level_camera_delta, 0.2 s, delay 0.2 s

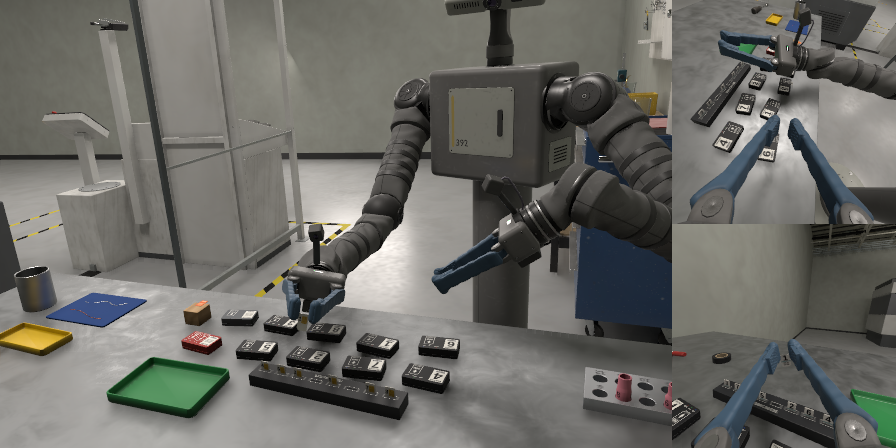R -72 345 716, -7 -15 -99, -97 -22 10, 13. L 153 351 807, -79 57 24, 29 0 96, 14. Camera 475, -2 29 96, 100 7 0

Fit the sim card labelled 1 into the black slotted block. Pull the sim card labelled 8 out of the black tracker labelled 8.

R512501475508516468494 L500500500
